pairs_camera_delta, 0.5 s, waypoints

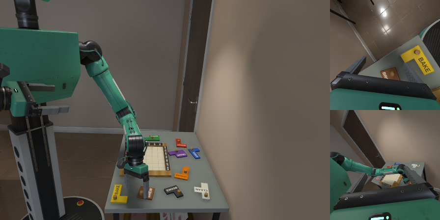R -338 -37 613, 66 -5 75, 64 57 -52, 110. L -124 351 854, 2 100 6, -75 -3 66, 110. Base. Camera 727, 7 -93 -36

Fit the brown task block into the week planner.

R: position x=+0 y=+0 z=+0 rotation rx=+0.0 ry=+0.0 rz=-0.1 | L: position x=-8 y=-15 z=+13 rotation rx=+23.6 ry=-7.0 rz=-2.9 | base forward=+0 left=+0 turn_left=+0.0
